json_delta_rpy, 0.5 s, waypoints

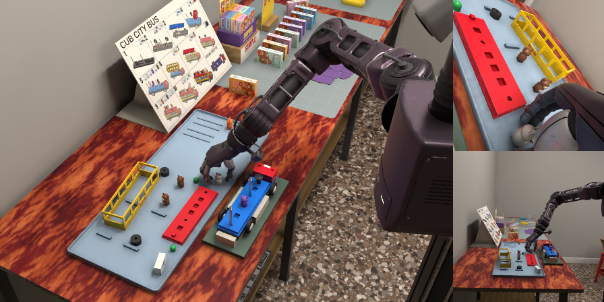R 447 -306 26, 0 0 -100, 99 16 0, 31, tips 12 17 105, 20 61 105, 5 61 105, -8 34 55, -18 33 50. Base. Camera 332 675 987, 7 -75 -66, -100 -10 0

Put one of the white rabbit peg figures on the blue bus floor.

{"arm": {"position": {"x": 0.8, "y": -0.6, "z": 0.8}, "grip": 0.23, "thumb": {"thumb_x": 0.1, "thumb_y": 7.2, "thumb_z": 0.0}, "index": {"index_x": 0.0, "index_y": -6.1, "index_z": 0.0}, "middle": {"middle_x": 0.0, "middle_y": -6.1, "middle_z": 0.1}, "ring": {"ring_x": 0.0, "ring_y": 0.1, "ring_z": 0.0}, "little": {"little_x": 0.3, "little_y": -0.3, "little_z": -0.6}}, "base": {"forward": -0.1, "left": 0.1, "turn_left": 0.0}}
